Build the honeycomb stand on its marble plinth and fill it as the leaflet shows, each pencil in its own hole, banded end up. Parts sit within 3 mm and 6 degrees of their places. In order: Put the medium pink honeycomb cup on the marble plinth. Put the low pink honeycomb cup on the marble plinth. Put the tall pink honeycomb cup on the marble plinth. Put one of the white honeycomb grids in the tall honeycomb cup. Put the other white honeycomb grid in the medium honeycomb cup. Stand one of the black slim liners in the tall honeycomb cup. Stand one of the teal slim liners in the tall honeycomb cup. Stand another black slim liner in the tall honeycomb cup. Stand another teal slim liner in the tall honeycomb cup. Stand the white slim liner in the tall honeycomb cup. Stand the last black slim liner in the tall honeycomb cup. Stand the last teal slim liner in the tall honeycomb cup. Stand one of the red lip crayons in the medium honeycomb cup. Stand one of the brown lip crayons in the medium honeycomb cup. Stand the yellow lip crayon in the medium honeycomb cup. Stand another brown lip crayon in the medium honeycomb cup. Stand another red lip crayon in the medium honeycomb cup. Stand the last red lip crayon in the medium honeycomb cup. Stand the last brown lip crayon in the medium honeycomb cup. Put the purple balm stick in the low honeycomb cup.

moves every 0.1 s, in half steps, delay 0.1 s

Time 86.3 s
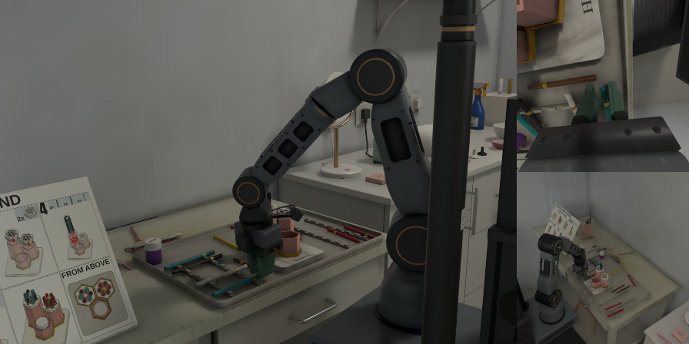C514 R492630533508599508567500425020e547523510

R500504500
hold
hold
R500500500500502500496
hold
R500500500500500500496
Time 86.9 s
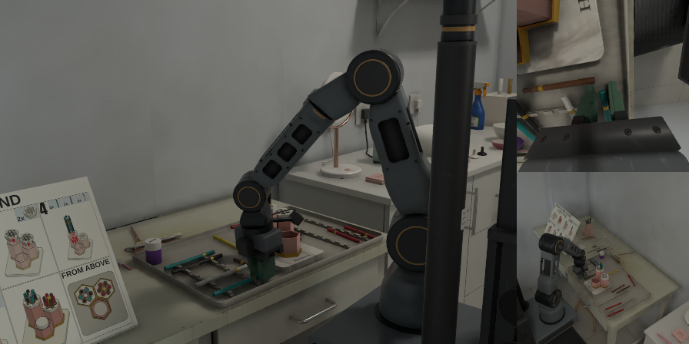C514 R492632533508599508566500425020e546523511

hold
R500498500500500500496
R500498500500500500496
hold
R500500500500500500496
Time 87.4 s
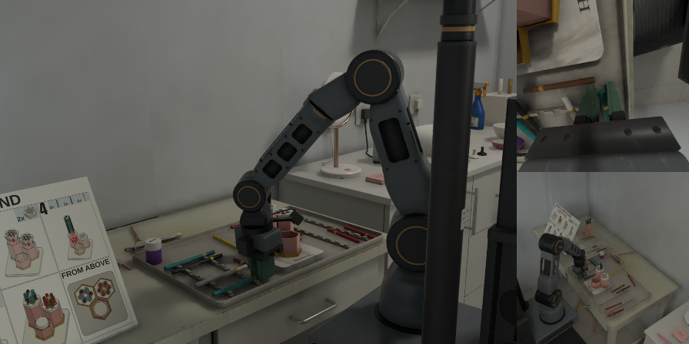C514 R492631533508599508566500425014e546523511

R500500500500500500497
hold
R500500500500500500497
hold
R500498500
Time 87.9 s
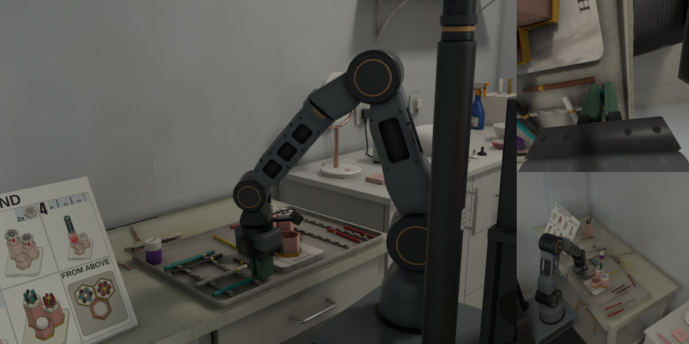C514 R492631533508599508566500425009e546523511

R499482502501500498500
R501462503504498497500
R501444507514496491500
R501434512521494486500
R500430516526492482500
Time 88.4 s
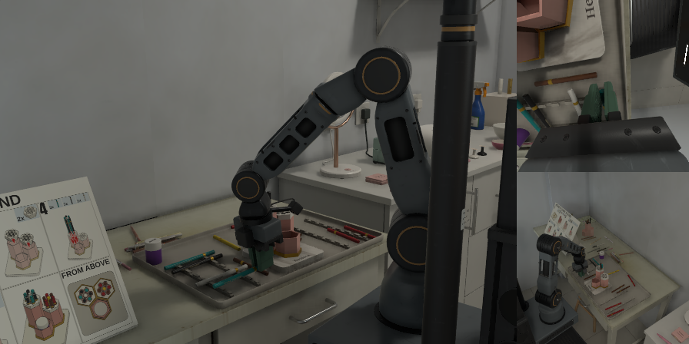C514 R493624534511599512567502426009e550522509

R503428520529490479500
R503426524532490478500
R504426527531492480500
R506426528531492480500
R507426529531490480500
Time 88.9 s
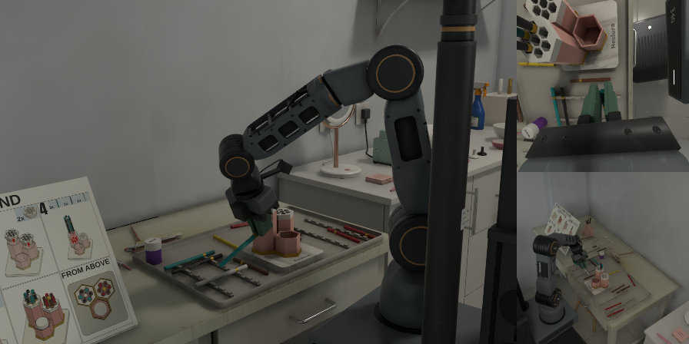C514 R493605539525589539574508433009e554521506

R505428532531490480500
R507428533530490478500
R507430533530490478500
R507430533531490480500
R507434533531490480500
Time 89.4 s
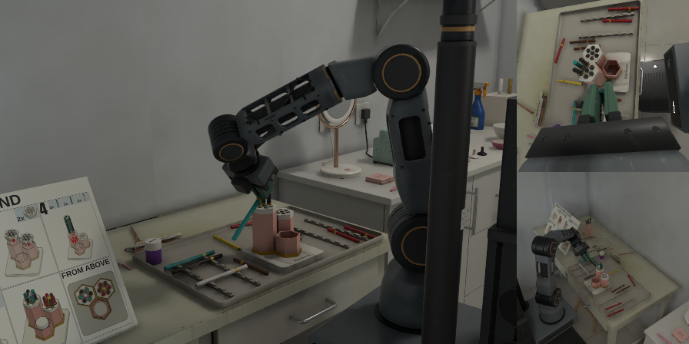C514 R495583548536566566582511444009e556520505

R505438532531490480500
R505440532532492478500
R506444531531492480500
R505450530531490480500
R504456527531490480500
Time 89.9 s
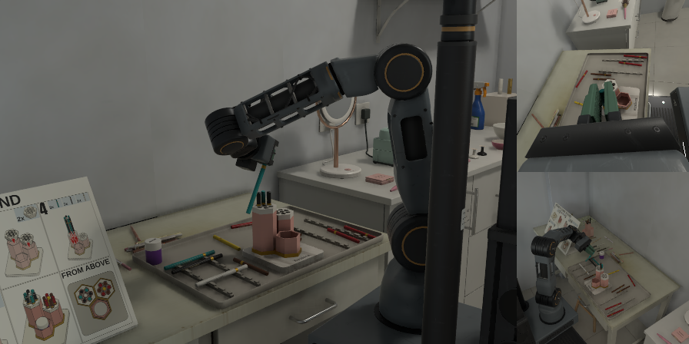C514 R497567557539538584588510454009e557520505

R503462524530490478500
R502466522530490478500
R501474519531490480500
R500480516530490482500
R501488514527492483500
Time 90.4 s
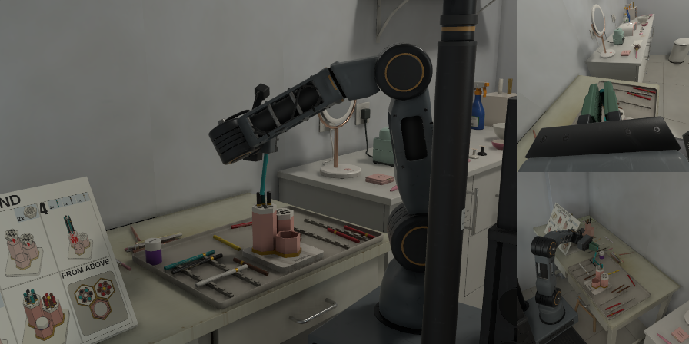C514 R497559562536509593593505464009e557520505

R501498512524494485500
R500520509515496490500
R502538505507498495500
R501542503
R502538501
